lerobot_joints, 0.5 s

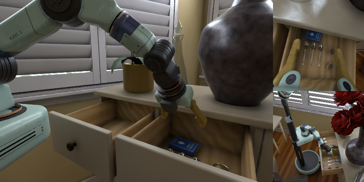R joints 79 50 77 49 38 -90, 249 -424 147, 53 -29 -80, -43 -90 5, 100. Torso joints 601. Camera -200 -379 330, 95 20 -23, 20 -98 0
{"j1.pos": 78.9, "j2.pos": 49.8, "j3.pos": 77.1, "j4.pos": 49.1, "j5.pos": 37.9, "j6.pos": -90.2, "grip.pos": 100, "t1.pos": 601.4}

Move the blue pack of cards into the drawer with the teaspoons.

{"j1.pos": 80.7, "j2.pos": 41.0, "j3.pos": 83.6, "j4.pos": 42.9, "j5.pos": 42.0, "j6.pos": -83.6, "grip.pos": 100, "t1.pos": 601.4}
